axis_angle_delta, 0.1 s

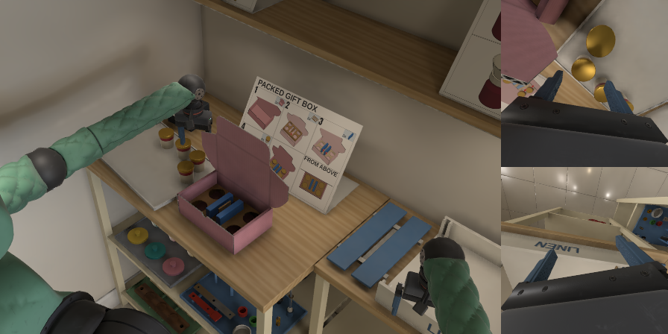R 598 -672 136, -1 0 -100, -1 100 0, 110. L 1030 108 118, 0 0 -100, -11 99 0, 77. Base. Camera -239 -563 1225, 71 27 -65, 35 -93 0

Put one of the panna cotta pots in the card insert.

right position: 0.0 0.1 0.1
left position: -0.1 0.0 -0.9; rotation: 0.74 0.66 -0.09 0.1
